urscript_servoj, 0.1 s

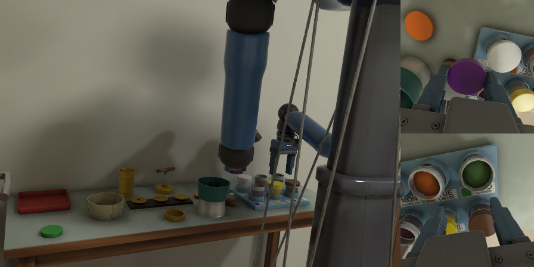R joints -15 10 98 0 -109 1, 480 -108 99, 0 0 -100, 24 -97 0, 66. L joints -20 8 106 0 -113 33, 451 85 119, 1 0 -100, 23 -97 0, 55. Torso joints 741. Base. Camera -794 512 488, 96 -22 -19, -21 -97 8
servoj([-0.2613, 0.1817, 1.7182, 0.0041, -1.9005, 0.0234]) # right
rq_move(76) # right
servoj([-0.3423, 0.1359, 1.8424, -0.0041, -1.9741, 0.5761]) # left
rq_move(106) # left
set_torso([0.741])
set_base([0.000, 0.000, 0.0000])

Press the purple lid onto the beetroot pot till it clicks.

servoj([-0.2335, 0.2075, 1.6858, 0.0016, -1.8922, -0.0046]) # right
servoj([-0.4608, 0.1096, 1.8909, -0.0029, -1.9846, 0.6951]) # left
rq_move(132) # left
set_base([0.000, 0.000, -0.0003])
